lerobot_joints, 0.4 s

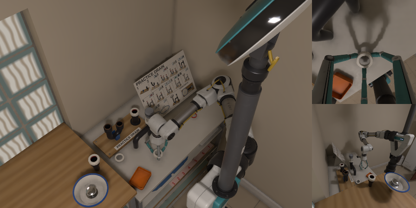R joints 88 48 -109 129 72 -76 -116, 451 -143 29, 0 -1 -100, -94 -35 1, 47, tips 0 -28 198, 27 16 199, -25 16 199. Torso joints 312. Base. Camera -141 495 1522, 44 -46 -77, -72 -69 0
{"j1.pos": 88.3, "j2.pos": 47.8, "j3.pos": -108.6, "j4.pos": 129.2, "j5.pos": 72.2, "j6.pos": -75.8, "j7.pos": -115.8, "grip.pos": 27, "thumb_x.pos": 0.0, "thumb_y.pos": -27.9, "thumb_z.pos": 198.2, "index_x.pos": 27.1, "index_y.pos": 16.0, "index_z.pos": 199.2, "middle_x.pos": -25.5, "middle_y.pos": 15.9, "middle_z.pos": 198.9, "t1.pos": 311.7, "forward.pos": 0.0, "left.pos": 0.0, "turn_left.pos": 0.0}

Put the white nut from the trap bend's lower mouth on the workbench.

{"j1.pos": 86.1, "j2.pos": 47.3, "j3.pos": -109.6, "j4.pos": 127.8, "j5.pos": 69.4, "j6.pos": -74.3, "j7.pos": -115.8, "grip.pos": 18, "thumb_x.pos": 0.0, "thumb_y.pos": -3.9, "thumb_z.pos": 191.3, "index_x.pos": -8.0, "index_y.pos": -4.0, "index_z.pos": 185.2, "middle_x.pos": 8.3, "middle_y.pos": -2.5, "middle_z.pos": 185.9, "t1.pos": 311.8, "forward.pos": 0.1, "left.pos": 0.0, "turn_left.pos": 0.0}
